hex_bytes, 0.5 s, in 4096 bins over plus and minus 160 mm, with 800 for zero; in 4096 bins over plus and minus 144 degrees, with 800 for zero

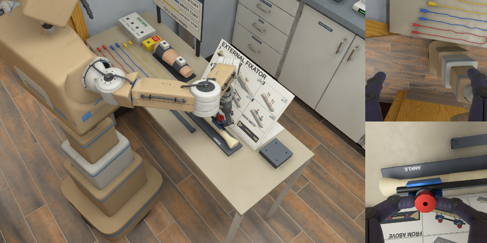R 158 1100 782, -1 100 0, -47 0 88, 24, tips 0 -22 130, 0 19 130. L -465 888 1247, 0 100 0, 76 0 -65, 126, tips 0 75 146, 0 -74 147. Base. Camera 1215, 0 82 57, 100 0 0

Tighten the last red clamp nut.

8077F88008008007F5C918007BB80F80085D81A800800800800800800000800800800800800800800800800
